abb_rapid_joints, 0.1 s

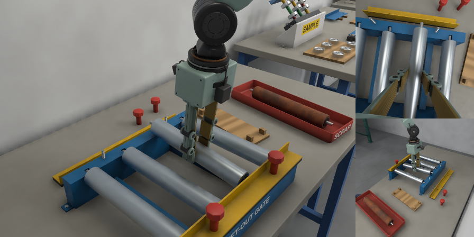R joints -37 44 105 -9 27 44, 679 454 102, 11 0 -99, 0 -100 0, 46. Torso joints 151. Base. Camera 224 1004 611, 59 -62 -51, -73 -69 -1
MoveAbsJ [-36.6,43.7,105.1,-8.6,26.6,44.0], vmax, fine, tool0;
g_MoveTo 46.2;
Set_torso [151.1];
Set_base [0.0,0.0,0.0];

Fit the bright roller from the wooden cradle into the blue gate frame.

MoveAbsJ [-36.7,43.8,105.2,-8.6,26.6,44.2], vmax, fine, tool0;
g_MoveTo 36.8;
Set_base [-0.1,-0.2,0.0];
